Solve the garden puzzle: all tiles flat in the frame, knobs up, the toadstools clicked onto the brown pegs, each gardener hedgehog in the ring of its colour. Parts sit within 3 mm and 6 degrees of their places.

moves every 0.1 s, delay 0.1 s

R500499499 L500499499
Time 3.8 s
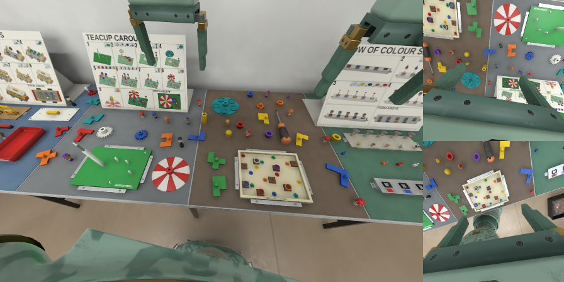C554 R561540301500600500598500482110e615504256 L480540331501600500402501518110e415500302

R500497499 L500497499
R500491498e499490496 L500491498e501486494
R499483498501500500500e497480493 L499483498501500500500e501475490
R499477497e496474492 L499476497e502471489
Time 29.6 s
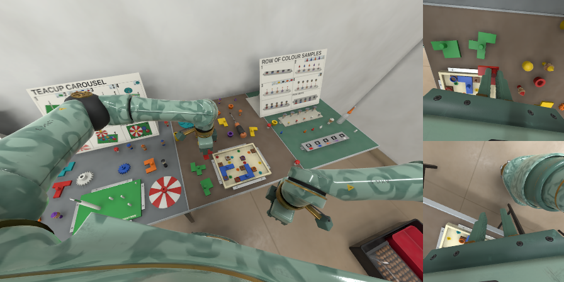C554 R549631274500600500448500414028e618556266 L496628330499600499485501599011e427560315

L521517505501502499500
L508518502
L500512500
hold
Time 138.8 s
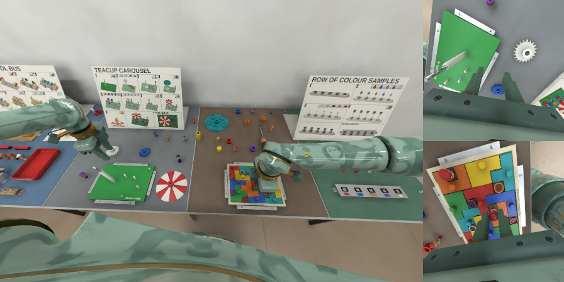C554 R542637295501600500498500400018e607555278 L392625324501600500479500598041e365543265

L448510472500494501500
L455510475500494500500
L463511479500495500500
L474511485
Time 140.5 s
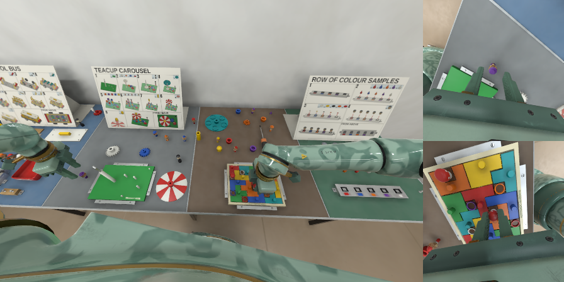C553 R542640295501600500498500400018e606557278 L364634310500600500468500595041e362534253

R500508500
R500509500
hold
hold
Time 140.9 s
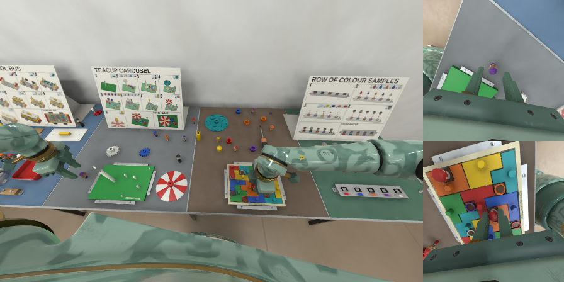C553 R542641295501600500498500400018e606557278 L364634310500600500468500595041e362534253

R500502500
R500500500
hold
R500499500
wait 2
L502507500
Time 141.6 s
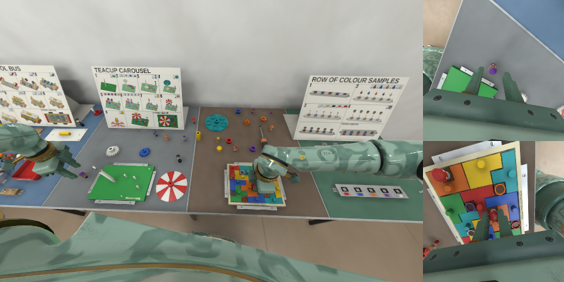C554 R542641295501600500498500400018e606557278 L364633310500600500468500595041e362534253

L504514501
L503517501
L501517500
L500513499
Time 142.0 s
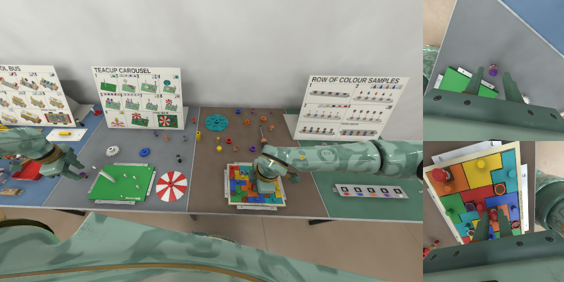C554 R542641295501600500498500400018e606557278 L365639310500600500468500595041e363537255

L500508499500500501489
L500504499
L500502500
hold
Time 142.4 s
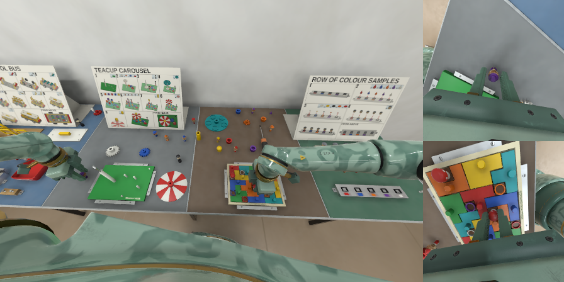C554 R542641295501600500498500400018e606557278 L365643310500600500468500595030e363539257

R500499500500500500510 L500499500500500500471
R500499500501500500508
hold
R501500499500500500500
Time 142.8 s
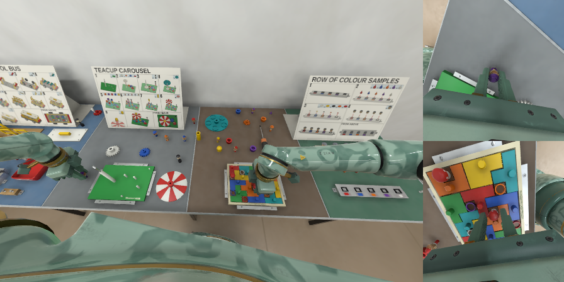C554 R542641295501600500498500400026e606557278 L365643310500600500468500595020e363539257

R501499499 L500498500
R501490499500500501500 L501488500
R505480498 L503476500
R520478495 L513466502500497500500
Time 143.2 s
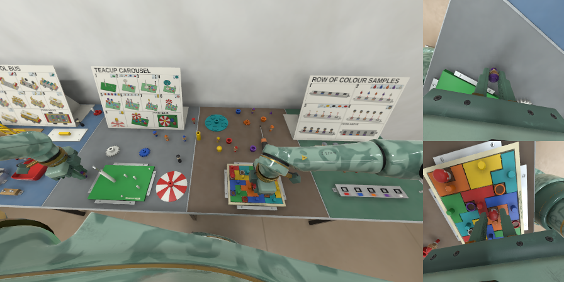C554 R542639295500600500498500400026e607556277 L365641310500600500468500595020e363538256

R536482492 L527463506500494500500
R547490490 L541469509500492500500e499499496
R553496489 L552477512500490500500
R554499489 L557484513500490500500
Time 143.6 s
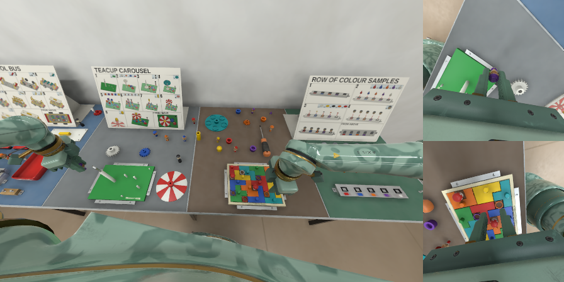C554 R556632292500600501498501400026e618549268 L376627313499600500461499592020e362534252

R555500489500500500500 L558489512499490499500
R555499489 L559491511500490499500
R555499489 L560493508500490500500
R553499490 L560496505500490500500
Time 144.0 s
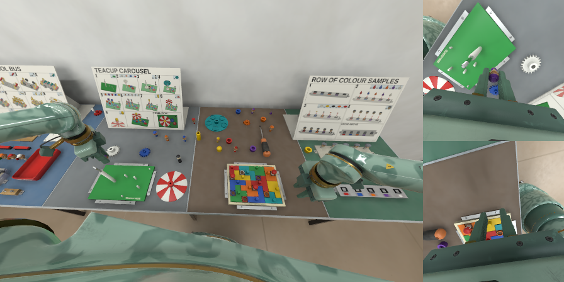C554 R580632288499600501498501400026e631545246 L401621318500600500447500585020e364540261

R549500490499500500500 L560498503500490500500
R542500492 L560500500500490500500
R535499493 L561502497500489500500
R527499495 L560503496501489500500
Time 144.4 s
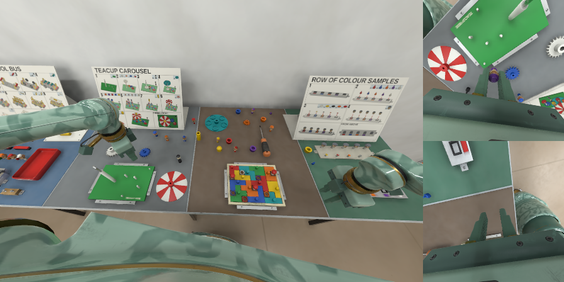C554 R603632283499600500499500400026e636543227 L431620319499600500433500575020e374554281

R520499496 L560503495501490500500
R510500498 L560504494500490499500
R503500499 L560504494500490499500
L560503494500490500500
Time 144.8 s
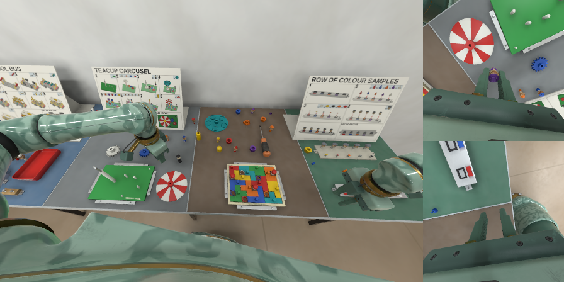C553 R610632282500600500499500400026e636542223 L454622317500600500424500565020e386561293

L560503494501489500500
L560503494501489499500
L561503494501490499500
L560504494500490499500
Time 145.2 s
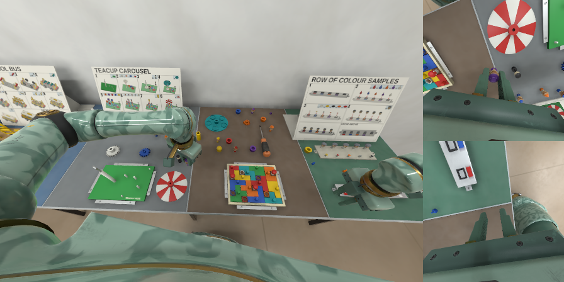C554 R610632282500600500499500400026e636542224 L483623314499600500414500550020e415567309

L560504494500490499500
L559503494501490499500
L560503494501489499500
L560503494500489499500e559504497
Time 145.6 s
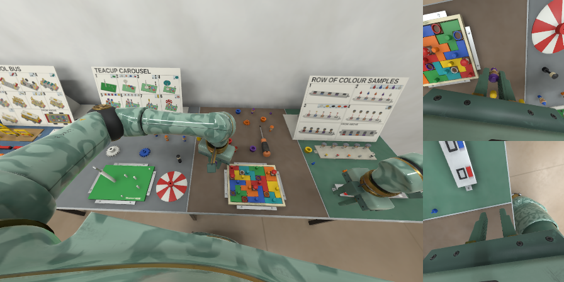C554 R610632282500600500499500400026e636542224 L510625311499600500407499537020e441568314

L559504494501490499500e558505492
L558505494501490499500e556503487
L554506495501490498500
L546508496501492498500
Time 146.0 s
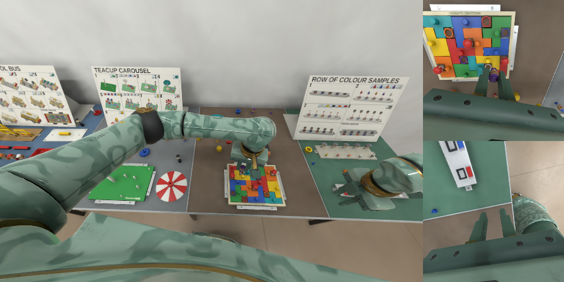C554 R610631282500600500499500400026e636542223 L532626308499600500403499524020e461569310

L537512497500493499500
L523516498500495499500
L510517499
L501511500
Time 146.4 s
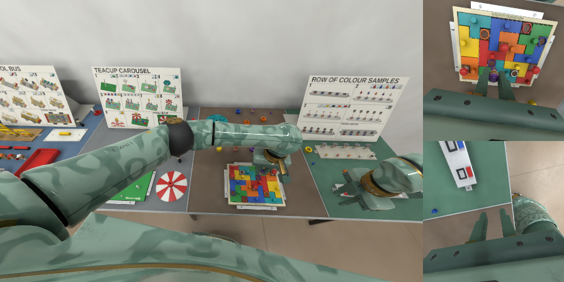C554 R610631282500600500499500400026e636542223 L549631307499600500401499513020e477570302

L499504501
hold
hold
hold
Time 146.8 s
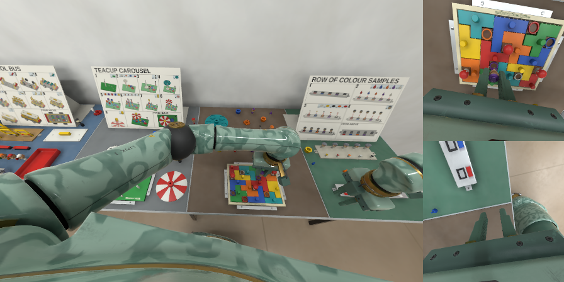C554 R610631282500600500499500400026e636542223 L550634307500600500401500513020e478571301

L499502499
L499504499500499500500
L500505499
L500505499
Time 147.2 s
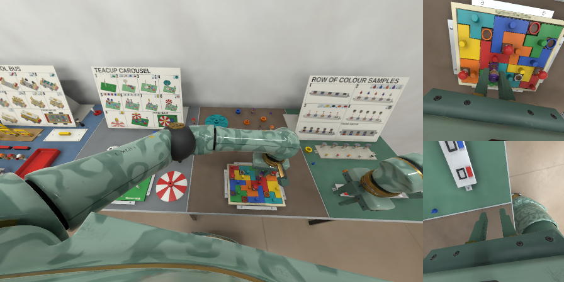C554 R610631282500600500499500400026e636542223 L549636307500600500401500512020e478572301

L500505499
L499505500500499500500
L499504500
L500504500
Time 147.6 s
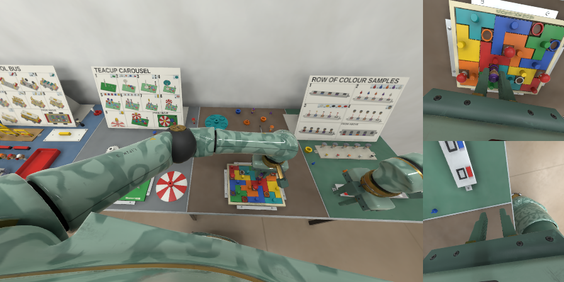C554 R610631282500600500499500400026e636542223 L549638307500600500401500511020e478573300

L500504500
hold
hold
hold
hold
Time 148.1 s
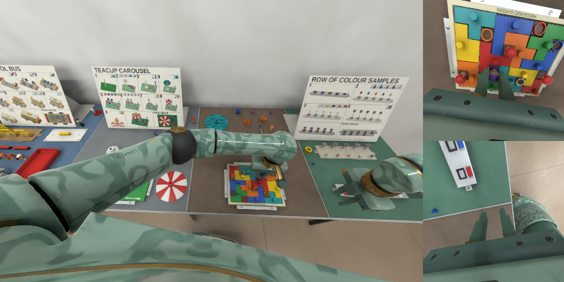C554 R610631282500600500499500400026e636542223 L550639307500600500401500511020e478574299

L500499499500500500510
L500500499500500500509
hold
hold
L499496500
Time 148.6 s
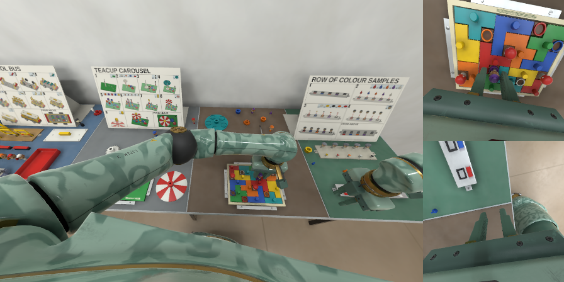C554 R610631282500600500499500400026e636542223 L550640307500600500401500511029e478574299

L499485500
L494476503501502500512
L481474510501507500500
L466478517499511500500
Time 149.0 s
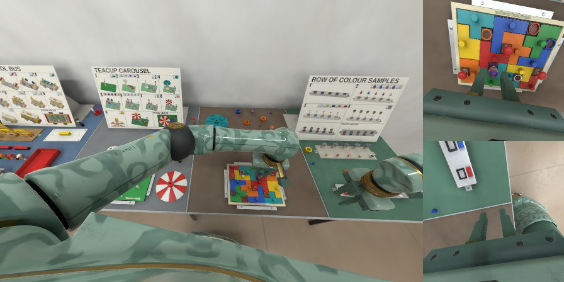C554 R610631282500600500499500400026e636542223 L548634307500600500401500513041e476571302

L455487522499515500500
L448496525499519501500
L446500526499520501500
L446501526499520501500
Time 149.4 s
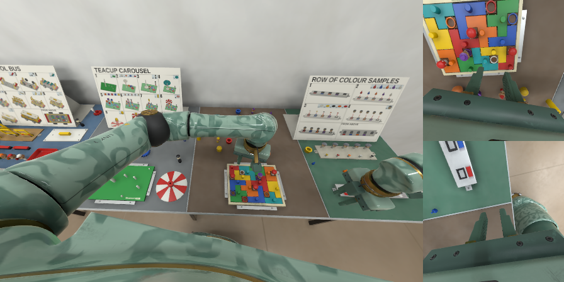C554 R610631282500600500499500400026e636542223 L528628318500600501407500538041e453570312

L445502526499520501500
L446502526499520501500e452504499
L446502526499519500500
L446501526499519500500
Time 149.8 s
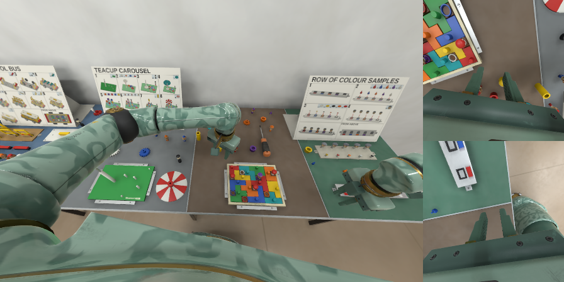C554 R610631282500600500499500400026e636542223 L505628329500600500423500563041e431571312

L446501526500520501500
L447501526500520501500
L446501526500519500500
L447501525500519500500
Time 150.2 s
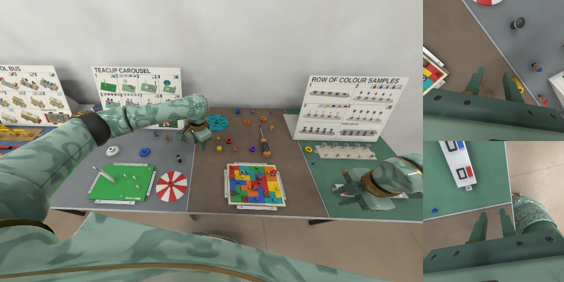C554 R610631282500600500499500400026e636542223 L481629341500600500445500583041e414570308

L447501525499519501500
L447501526499520501500
L447501526500520500500
L447501525500519500500
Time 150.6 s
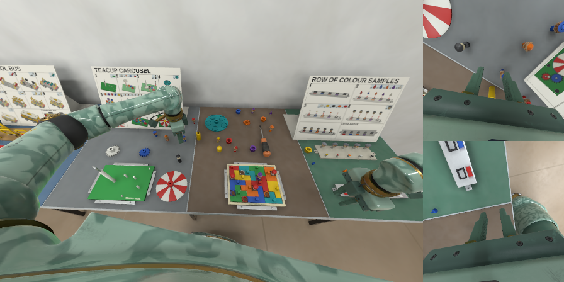C554 R610631282500600500499500400026e636542223 L461629351500600500468500595041e405569305

L449501524500519500500
L453501523500518500500
L459501520501515500500
L468503516501512500500
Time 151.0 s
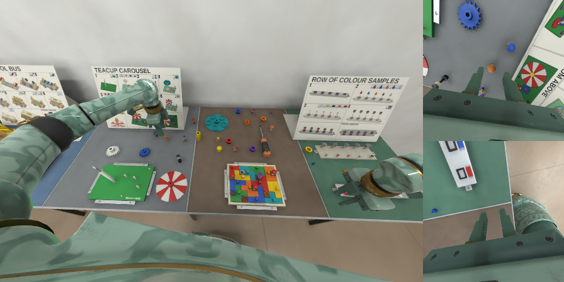C554 R610631282500600500499500400026e636542223 L438630362500600499496501600041e399567302

L477506511500508500500
L487507506500504500500
L495504503
L499501500501500501500
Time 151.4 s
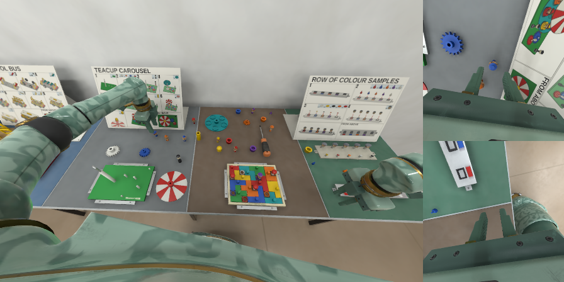C554 R610631282500600500499500400026e636542223 L428632367501600499508501600041e399568301

hold
hold
L500501500500482500500
L500502500500464500500
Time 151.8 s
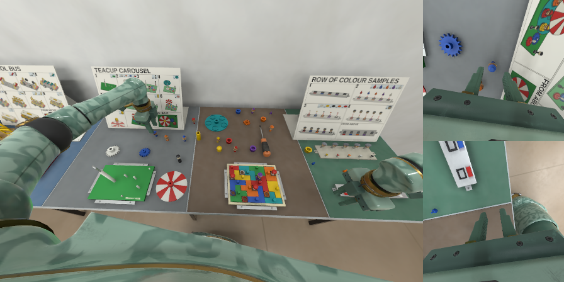C554 R610631282500600500499500400026e636542223 L427633367500600500508500600041e399568301

L500502499501458500500
L500502499501457501500
L500503499500457501500
L500503499500457500500
